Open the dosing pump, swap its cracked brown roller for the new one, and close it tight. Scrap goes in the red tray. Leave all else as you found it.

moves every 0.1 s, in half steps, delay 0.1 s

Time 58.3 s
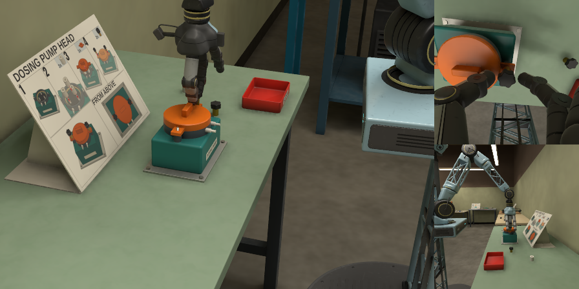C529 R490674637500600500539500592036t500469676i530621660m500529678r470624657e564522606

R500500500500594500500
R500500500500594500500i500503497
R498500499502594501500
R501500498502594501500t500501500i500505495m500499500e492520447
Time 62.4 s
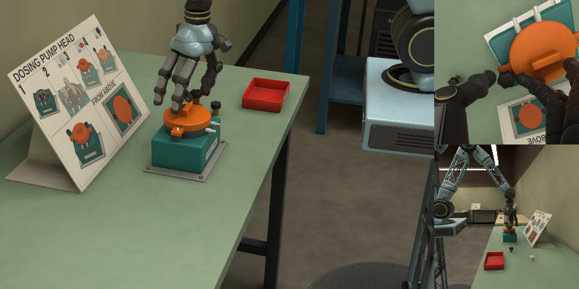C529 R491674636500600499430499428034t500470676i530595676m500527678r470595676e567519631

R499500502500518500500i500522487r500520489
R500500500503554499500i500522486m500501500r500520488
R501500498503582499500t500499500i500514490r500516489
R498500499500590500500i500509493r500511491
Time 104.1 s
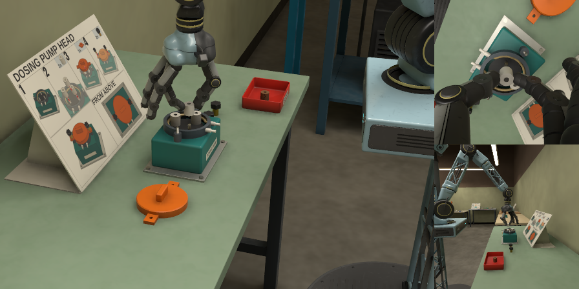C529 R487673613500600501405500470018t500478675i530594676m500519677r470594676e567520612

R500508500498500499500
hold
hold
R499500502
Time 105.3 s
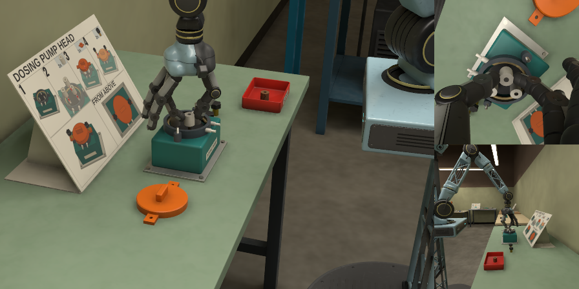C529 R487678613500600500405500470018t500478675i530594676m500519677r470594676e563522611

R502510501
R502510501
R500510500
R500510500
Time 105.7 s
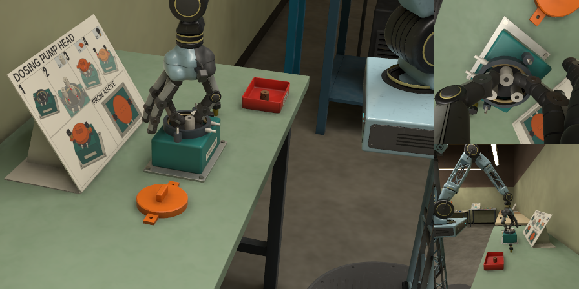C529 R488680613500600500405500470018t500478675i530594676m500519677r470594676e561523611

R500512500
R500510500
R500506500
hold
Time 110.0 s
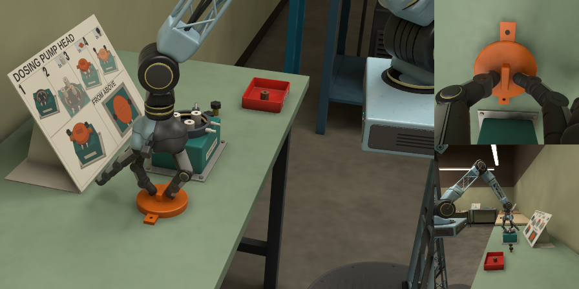C529 R475701569500600500403500526017t500479676i530625657m500519678r470624658e546542581

Rt500503499i500499501m500496499
R500500500t500511496i500496503m500485494r500498502
Rt500516493i500493506m500477489r500494505
R500488500t500514494i500493506m500480491r500490508
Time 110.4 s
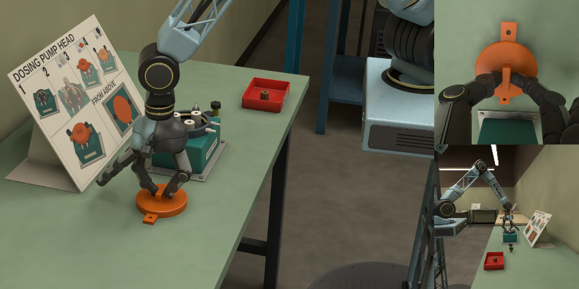C529 R475701569500600500403500526009t500482675i530621660m500514677r470622660e546542580

R500468500i500492506r500491507
R500442500i500492506m500480491r500492506
R500414500t500513495i500492506r500492505
R503396509i500492505m500479491r500492505
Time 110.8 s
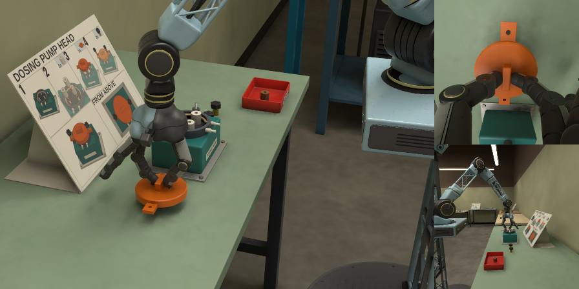C529 R475689569500600500403500526008t500483675i530612667m500514677r470611668e553536583

R506388527i500492505r500493505
R510402554i500493504r500492504
R517428585i500493504m500480491r500495503e545458548
R522452608i500494503r500499500
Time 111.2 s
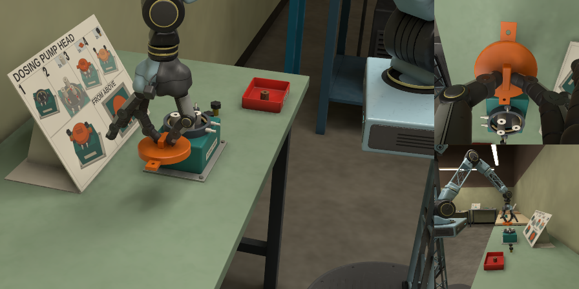C529 R477669580499600500403500526008t500483675i530603673m500514677r470601674e564525593

R526466616t500512495i500495503r500498501
R524472619
R524474619i500497501m500481492
R524490609i500499500r500497501
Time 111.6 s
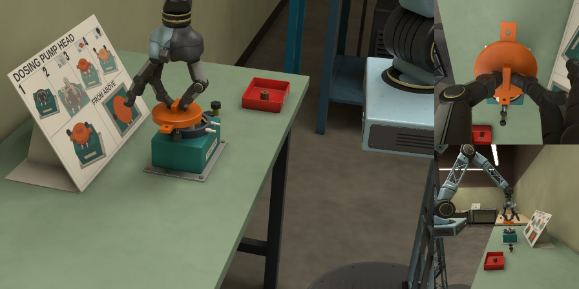C529 R482662606500600499403500526008t500483675i530598675m500514677r470600675e571519606

R520516593i500499500
R511536563i500497501r500498501
R505542529i500497501r500497501
R501532509
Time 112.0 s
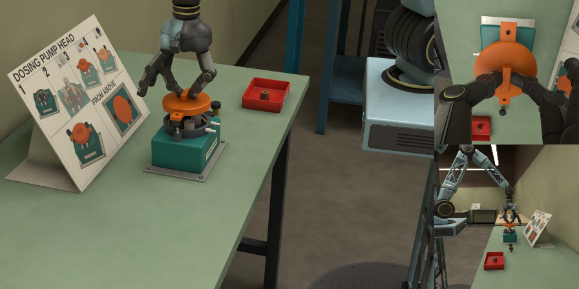C529 R485668620500600499403500526008t500483675i530595676m500514677r470597676e568519610

hold
R502502501
hold
hold
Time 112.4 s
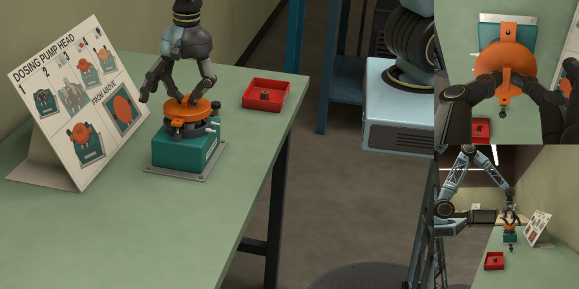C529 R486670620500600500403500526008t500483675i530594676m500514677r470594676e567520610

R498502499
R499506502500502500500
R499508502
R500510500
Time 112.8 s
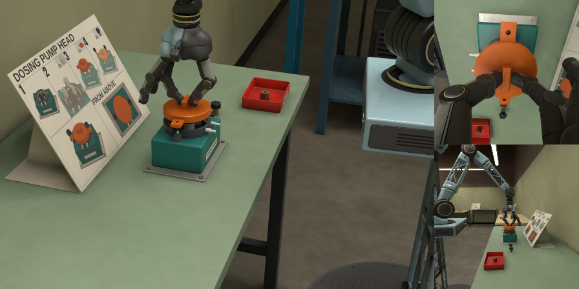C529 R485671620500600500404500527008t500483675i530594676m500514677r470594676e566521610

R500510500
R500510500
R500510500
R500510500
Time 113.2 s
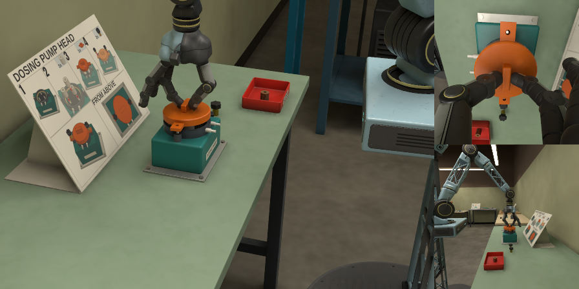C529 R485674620500600500404500527008t500483675i530594676m500514677r470594676e564521609

R500510500
R500510500
R500508500
hold
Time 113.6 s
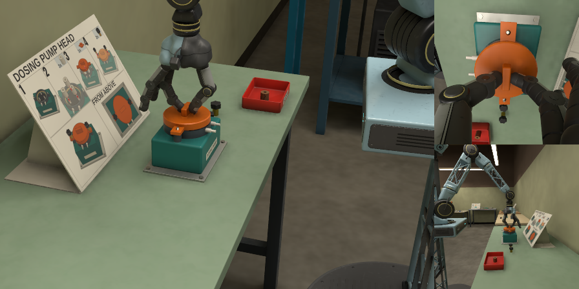C529 R486676620500600500404500527008t500483675i530594676m500514677r470594676e563522609

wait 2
Rt500506498m500491497
Rt500501500m500499500
Rt500499500m500501500
hold
R500502500t500500499m500501500
Rt500499500m500501500
Rt500495500i500502499m500506500r500502499
R500498500t500493500i500515492m500508500r500515492e502500492
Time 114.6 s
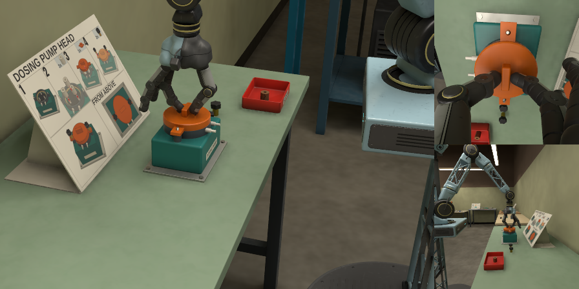C529 R485676620500600500404500527013t500480675i530594676m500516678r470595676e563522609

R500482500t500492500i500517491r500520489
R499462502t500498500i500517490m500502500r500520488
R502444507500502500500t500497500i500515489m500503500r500515489
R507444517500506500500t500495500i500513490m500506500r500511491
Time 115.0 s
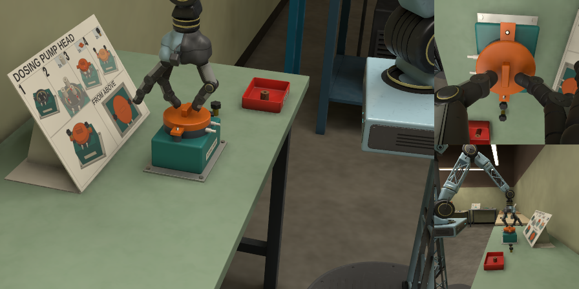C529 R485670621500600500404500527026t500473676i530612667m500523678r470615665e568520609

R515482551500518500500t500494500i500510492m500507500
R524526588500530500500
R528550603501534498500r500502498
R529550604501536498500i500501499
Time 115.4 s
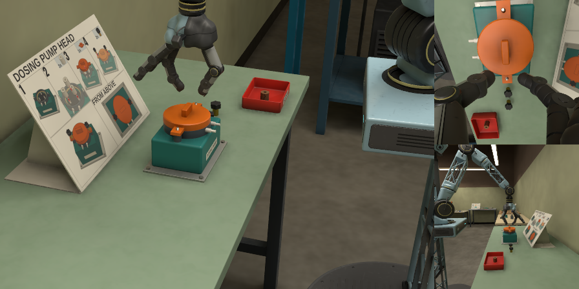C529 R489670634500600500409500542038t500468676i530624658m500529678r470624658e567519614

R530550602500536500500
R528552602502536501500
R526556588502530501500e453524523
R520558567500524500500
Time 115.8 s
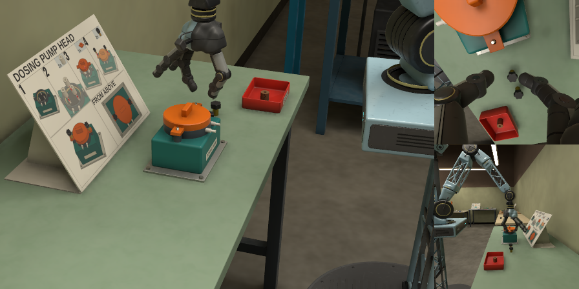C529 R495681656500600500424500565039t500468676i530624657m500530678r470624657e557524620

R512552540502514501500
R505540516502504501500
R502522501
hold
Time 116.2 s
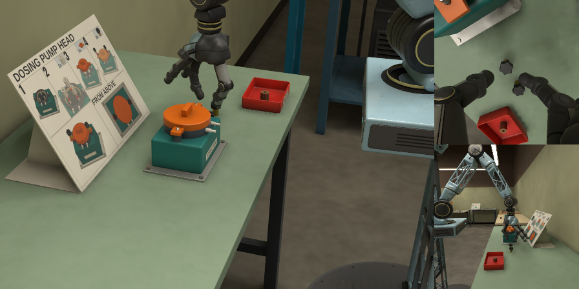C529 R498691664501600500430501571039t500468676i530624657m500530678r470624657e550528624

hold
hold
R500508500500512500500t500501500m500499500
R501518503500524500500t500502499i500499501m500496499r500499501
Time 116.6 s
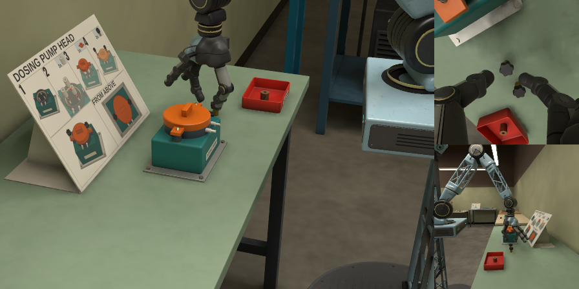C529 R498692663500600500430500572039t500468676i530624657m500530678r470624657e550529623

R499532502500526500500t500501500i500501500m500499500r500501500
R499540502500520500500t500503499i500499501m500496499r500499501
R499536502500510500500t500506499i500494505m500491498r500494505
R502526501t500501501i500499500m500499501r500500501
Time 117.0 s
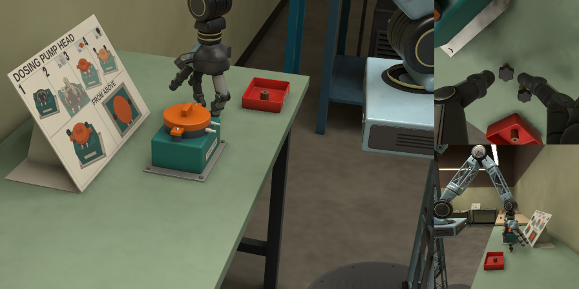C529 R497699664501600500444500583034t500469675i530623659m500527677r470624657e543533624

R502512501t500503501i500504496m500498501
R500504500t500503501m500498502
Rt500504500
Rt500501500m500499500
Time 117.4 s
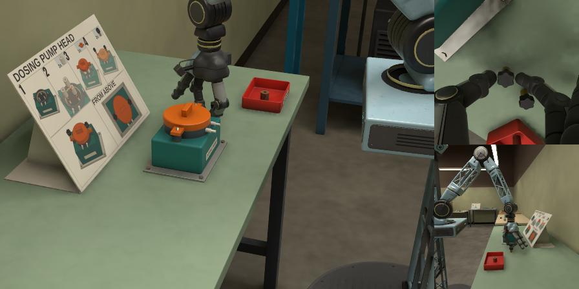C529 R498702664500600500444500583027t500473676i530619662m500523678r470624658e542534625

Rt500506499i500503497m500492497r500498502
Rt500510497i500499501m500484494r500493506
R500498500t500512496i500495504m500481493
R500482500i500494505m500483493r500492506
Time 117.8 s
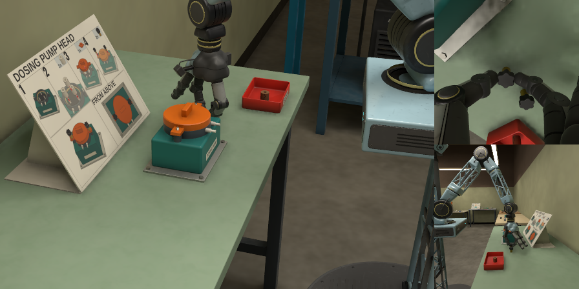C529 R498702664500600500444500583023t500475676i530618663m500521678r470620661e542534625

R501462498500498500500i500493505m500484494r500492506
R499442491500486500500i500494504m500485495r500492506
R495432484500468500500t500510497i500495504r500492505
R491432470500442500500i500494504r500492505
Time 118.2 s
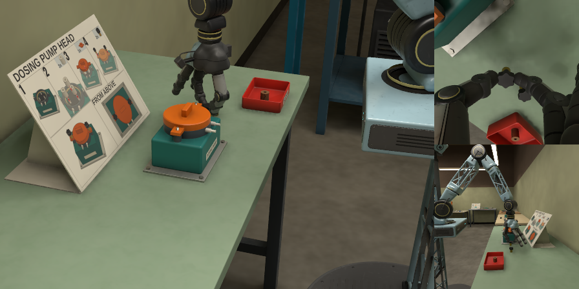C529 R497692662500600500437500578022t500475675i530610669m500521678r470611668e551527622

R488438458500420500500t500509497i500494503m500486495r500492505
R486442451500412500500i500497502r500492505e553470498
R486442451500410500500i500497501m500487495r500493504e549474499
R487442450499410497500t500508498i500496502r500496502
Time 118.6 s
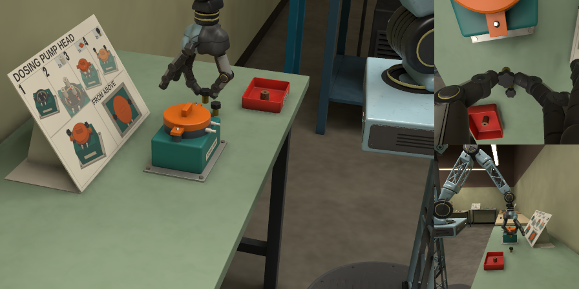C529 R495678653499600500404499529022t500476675i530605672m500521678r470601674e564520622

R486442453499410497500i500497501m500487496
R484442453498412499500i500496502r500498500
R486446451498414499500i500496502
R488462458500420500500i500495502m500488496r500497501
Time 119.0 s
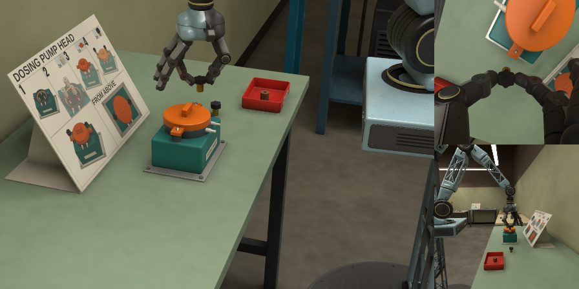C529 R492666642500600500408500461023t500475676i530600674m500521678r470597675e574516624

R491484468500434500500t500507498m500489496
R494510481498462499500t500506498i500497501m500490497r500498501
R496526492m500491497
R499522497
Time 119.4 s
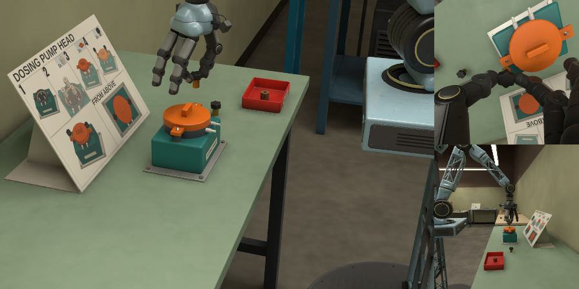C529 R490664637500600500431500428023t500475676i530595676m500521678r470595676e573516625

hold
Rt500505498m500491497
hold
hold
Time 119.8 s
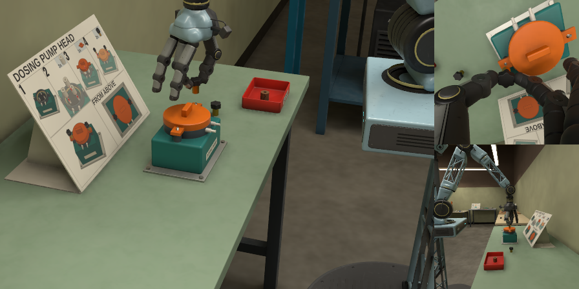C529 R490666636500600500430500428023t500475676i530595676m500521678r470595676e572516625

R502504501
R502508501t500507498m500489496
R500510500
R500510500t500508498m500488496
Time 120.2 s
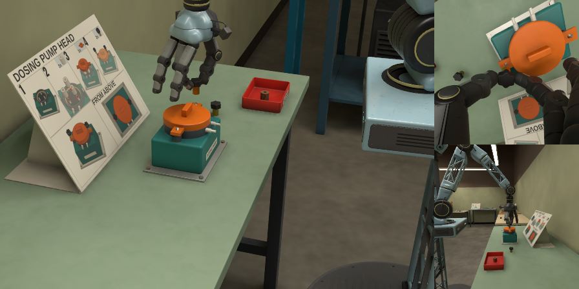C529 R490667636500600500430500428023t500475676i530595676m500521678r470595676e571517625

R500510500
R500508500
R500508500
R500510500t500507498m500489497
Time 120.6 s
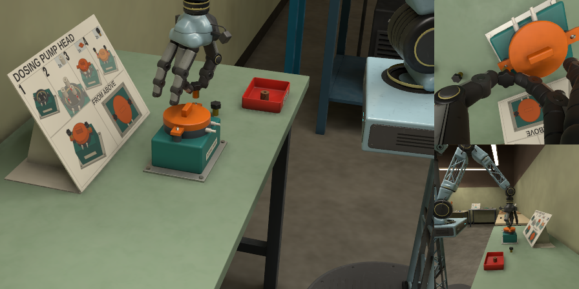C529 R490669636500600500430500428023t500475676i530595676m500521678r470595676e570518625

R499510502m500490497
R499510502
R500510500t500506498m500491497
R500510500
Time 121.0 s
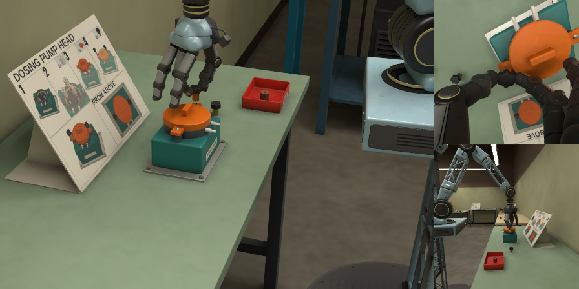C529 R490671636500600500430500428023t500475676i530595676m500521678r470595676e568518625

R500510500t500505498m500492497
R502508501i500501500r500501500
Ri500502499r500502499
Rt500507498m500491497
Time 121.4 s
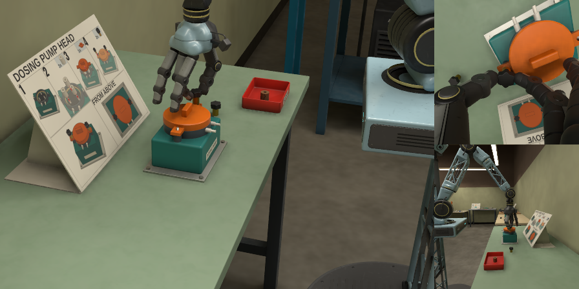C529 R490673636500600500430500428023t500475676i530596676m500521678r470596676e567519625

Rt500509498i500500499m500487496r500500499
Rt500509497i500499500r500499500
R500502500500506500500r500499501
R500502500500538500500i500499501m500488496r500499501
R500502500502574501500e497504472
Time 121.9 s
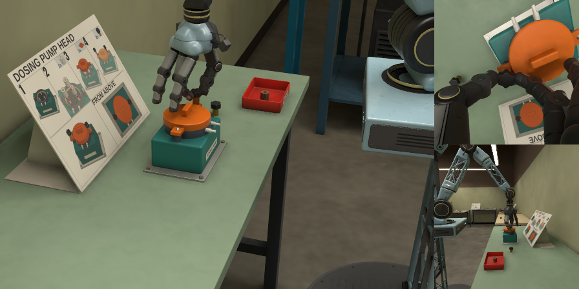C529 R490673636500600500422500437022t500476675i530596675m500521678r470596676e567519624

R500502500502590501500t500507498m500489496
R500502500500592500500
R500502500500592500500
R500502500501590498500
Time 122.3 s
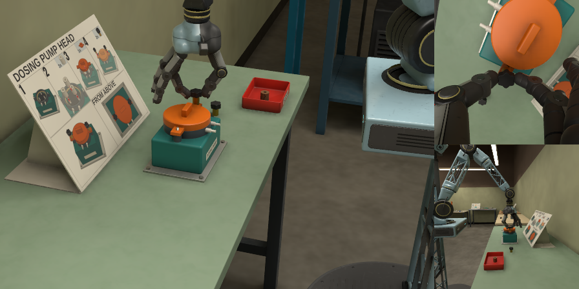C529 R490674636500600500400500502023t500475676i530595676m500521678r470595676e566519618

R500502500501590498500
R500502500500592500500
R500500500502592501500t500508497m500487496e498508461
R500500500502590501500t500509497
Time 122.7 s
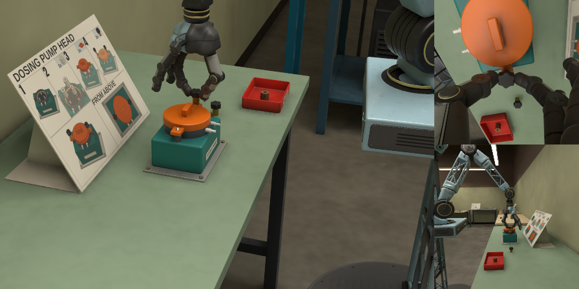C529 R490674637500600500425500566023t500475676i530595676m500521678r470595676e565521611

R501502498500592500500
R500500500500594500500
R500500500500594500500
R501500498500594500500e492514453
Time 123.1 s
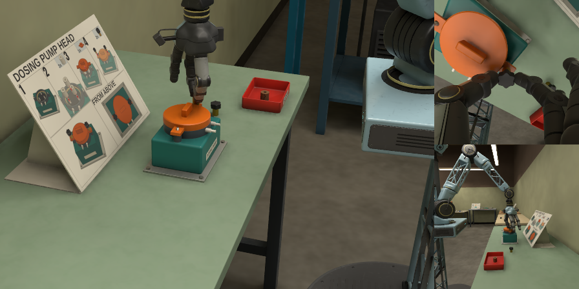C529 R490674637500600500487500599023t500476675i530595676m500521678r470595676e564523603

R500500500500594500500
R501500498502594501500
R501500498500596500500t500507498m500488496
R501500498500596500500
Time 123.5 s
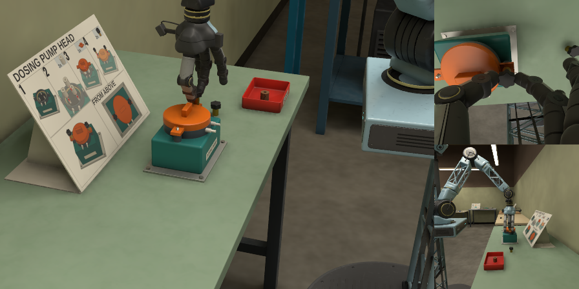C529 R490674637500600500556500583023t500476675i530595676m500522678r470595676e563526593

R501500498500598500500
R501500498500598500500
R501500498500598500500t500506498m500489496
R499500497500598500500e485540434
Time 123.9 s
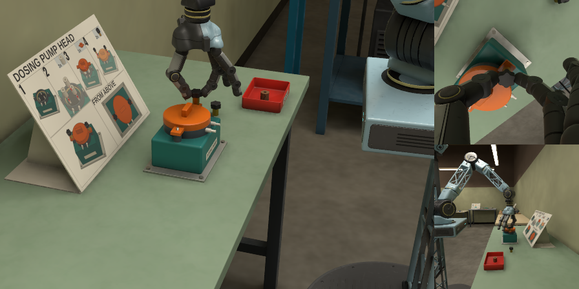C529 R491674637500600500598500522023t500476676i530595676m500522678r470595676e561532581

R499500497500596500500
R499500497500592500500t500505498m500491497
R499500497500562500500t500502499m500496499
R498500499500524500500t500499500m500499500
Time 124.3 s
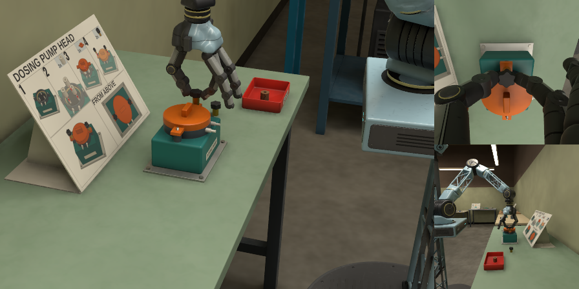C529 R491674636500600500591500459024t500476676i530595676m500522678r470595676e558540569

Rm500501500
Rt500499500
Rt500499500m500501500
Rt500497500m500502500
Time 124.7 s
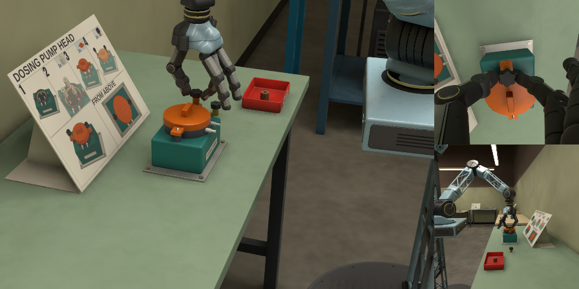C529 R490674636500600500591500458027t500474676i530595676m500524679r470595676e558540569

Rt500495500i500507497m500505499r500507497
Ri500517491r500516491
Ri500517490m500503500r500517490
R502500501500492500500i500516489r500516490
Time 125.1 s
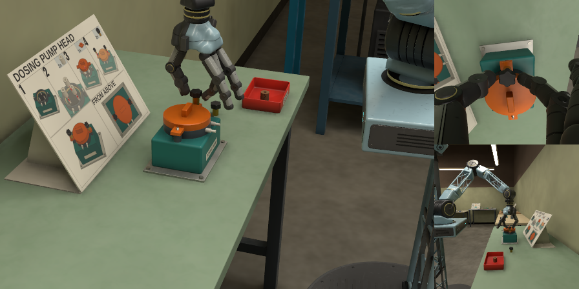C529 R490674636500600500591500458035t500470676i530609669m500528678r470608669e558540569

R502500501500458500500t500499500i500514489r500514490
R502498501500424500500i500511491r500511491
R499496502500408500500i500508494r500507494
R499498502500404500500
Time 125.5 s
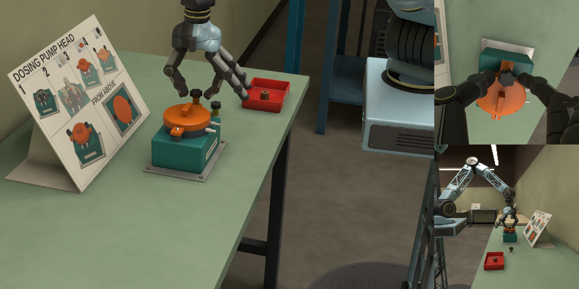C529 R490673636500600500600500506037t500469676i530623658m500529678r470622659e560534578

R500500500500404500500r500502498
R500500500500402500500
R500498500500402500500
R500498500498404499500e508480547
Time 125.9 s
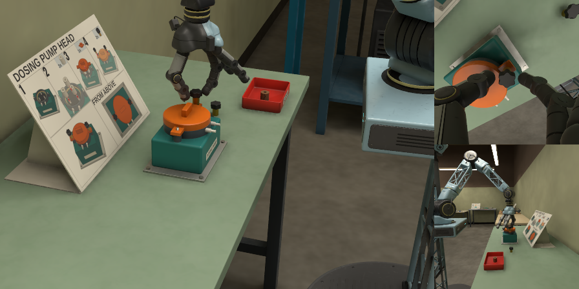C529 R490674636500600500569500572037t500469676i530625657m500529678r470624657e563527591

R502500501498406499500
R502500501500406500500
R500500500500406500500
R500500500500406500500
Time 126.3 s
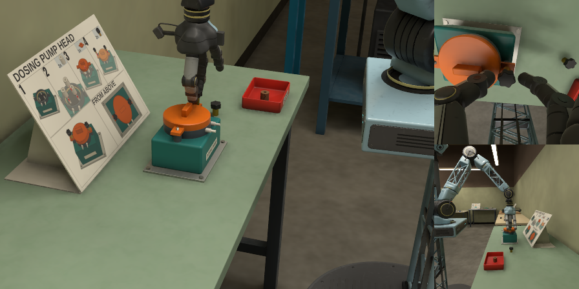C529 R490674636500600500503500600037t500469676i530625657m500529678r470624657e564523600

R500500500500406500500
R502498501498406499500
R502498501498406499500
R500500500498406499500
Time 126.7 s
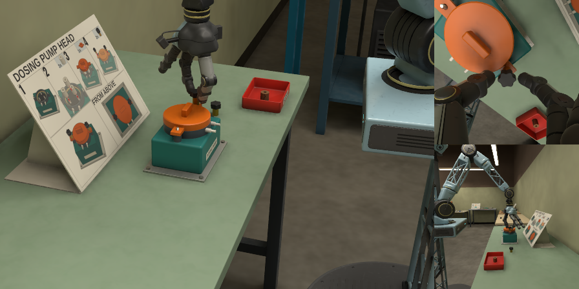C529 R490673636500600500435500576037t500469676i530625657m500529678r470624657e566521610

R500500500500408500500
R499500502500410500500e503494524
R500500500498410499500
R500500500498410499500t500502500m500497500
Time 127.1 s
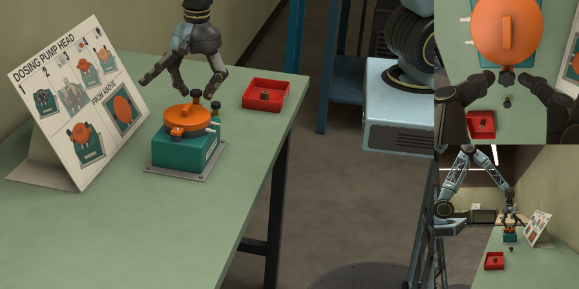C529 R490674636500600500401500516037t500469676i530625657m500529678r470624657e566520616

R499500502499410502500t500505500m500494500
R502500501499412502500
R502500501498442499500t500505500m500494500
Rt500501500m500498499
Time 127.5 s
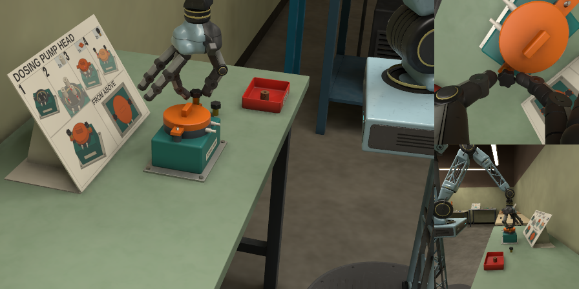C529 R491674637500600500410500457027t500474676i530625657m500524679r470624657e567519622

R500500500500528500500t500506498i500498502m500488496r500497503
R501498498500570500500t500513495i500494505m500477491r500495505
R500498500500590500500t500516494i500491508m500474489r500493506e497504465
R500498500501592498500t500515495i500492507m500476490r500492506
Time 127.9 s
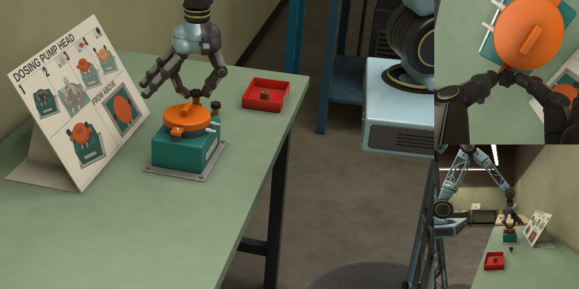C529 R490674637500600499400500497023t500475675i530619662m500521678r470620661e566519618

R501498498503592499500i500492506m500477491r500492506
R500498500502592501500t500514495i500492506m500478491r500492506
R500498500500592500500t500513496i500494504m500479492r500492505
R500498500500592500500t500512496m500480492r500492505
